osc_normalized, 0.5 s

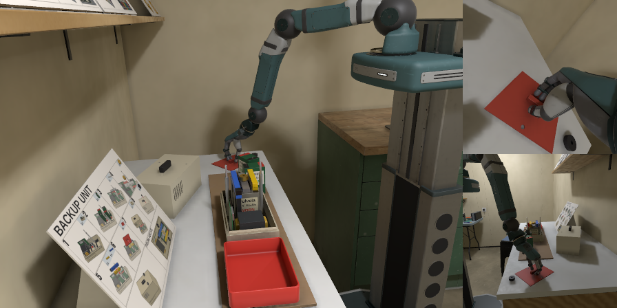R 461 -441 19, 10 5 -99, 53 -85 0, 25, tips 16 27 124, 21 67 126, 5 67 125. Camera 785 1007 587, -20 -92 -35, -97 23 -5

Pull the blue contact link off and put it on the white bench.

[0.009, 0.036, 0.185, 0.001, -0.001, 0.015, 0.45, -0.007, 0.007, 0.000, 0.000, 0.000, 0.000, 0.000, 0.000, 0.000]
